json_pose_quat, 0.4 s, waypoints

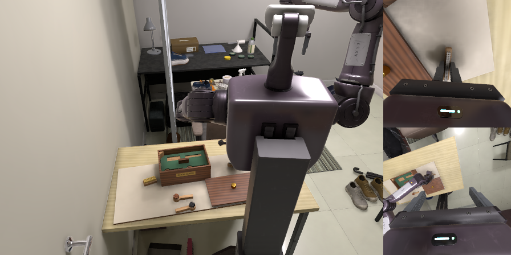R 476 -123 1457, 0 0 -100, 0 -100 0, 110. L 404 68 836, 1 -1 -100, 97 -24 1, 15. Base. Camera -655 174 1878, 80 10 -60, 10 -99 -3
{"right": {"position": [0.476, -0.123, 1.457], "rotation": [0.001, 1.000, 0.000, -0.001], "gripper": 0.110}, "left": {"position": [0.404, 0.068, 0.836], "rotation": [0.004, 0.788, 0.615, 0.001], "gripper": 0.015}, "base": [0.000, 0.000, 0.000]}

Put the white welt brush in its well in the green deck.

{"right": {"position": [0.476, -0.122, 1.457]}, "left": {"position": [0.408, 0.173, 0.947], "rotation": [-0.001, 0.716, 0.698, 0.000], "gripper": 0.000}}
